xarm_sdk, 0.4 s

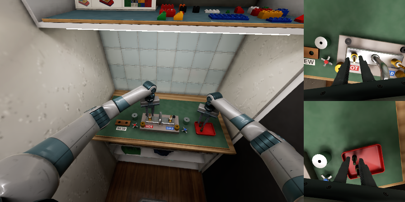R 698 -327 69, 0 0 -100, -40 -92 0, 28. L 699 75 119, 0 0 -100, 28 -96 0, 28. Base. Camera 140 6 820, 71 7 -70, 9 -100 0
right.set_servo_cartesian([697.7, -326.6, 68.8, -179.8, 0.0, -23.5])
right.set_gripper_position(188)
left.set_servo_cartesian([699.0, 74.8, 119.3, 179.9, -0.1, 16.5])
left.set_gripper_position(188)
base.move(0.0, 0.0, 0.0)

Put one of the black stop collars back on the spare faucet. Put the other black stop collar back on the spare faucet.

right.set_servo_cartesian([702.7, -303.6, 110.1, -179.7, 0.0, -21.4])
right.set_gripper_position(281)
left.set_servo_cartesian([718.6, 87.3, 150.6, 180.0, -0.2, 13.0])
left.set_gripper_position(281)
base.move(0.1, 0.1, 0.0)
